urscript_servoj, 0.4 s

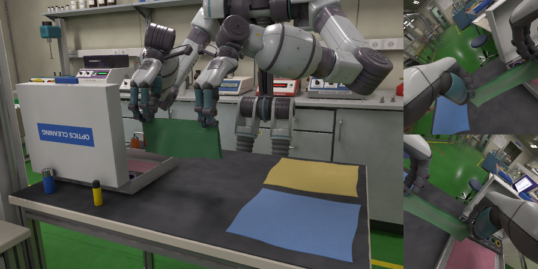R joints 43 22 -25 107 17 -92 29, 725 -150 199, 1 0 -100, 100 -1 1, 0, tips 22 51 151, 29 71 153, 6 72 153. L joints 61 29 -56 104 27 -86 55, 727 44 198, 1 -1 -100, -100 1 -1, 0, tips 22 -51 151, 30 -70 154, 6 -68 153. Torso joints 552. Base. Camera 1510 387 377, -88 -41 -25, -42 91 -3
servoj([0.7434, 0.3803, -0.4419, 1.8610, 0.2882, -1.6021, 0.5137]) # right
rq_move(255) # right
set_thumb([0.022, 0.051, 0.151]) # right
set_index([0.029, 0.071, 0.153]) # right
set_middle([0.006, 0.072, 0.153]) # right
servoj([1.0648, 0.5089, -0.9715, 1.8099, 0.4778, -1.5011, 0.9549]) # left
rq_move(255) # left
set_thumb([0.022, -0.051, 0.151]) # left
set_index([0.030, -0.070, 0.154]) # left
set_middle([0.006, -0.068, 0.153]) # left
set_torso([0.552])
set_base([0.000, 0.000, 0.0000])

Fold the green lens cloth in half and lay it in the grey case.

servoj([0.6578, 0.4912, -0.3423, 1.9514, 0.3780, -1.5932, 0.4722]) # right
set_thumb([0.024, 0.069, 0.144]) # right
set_index([0.029, 0.057, 0.148]) # right
set_middle([0.007, 0.068, 0.151]) # right
servoj([1.0715, 0.4090, -1.0273, 1.8439, 0.4144, -1.5958, 1.0396]) # left
set_thumb([0.024, -0.070, 0.143]) # left
set_index([0.029, -0.055, 0.148]) # left
set_middle([0.006, -0.064, 0.151]) # left
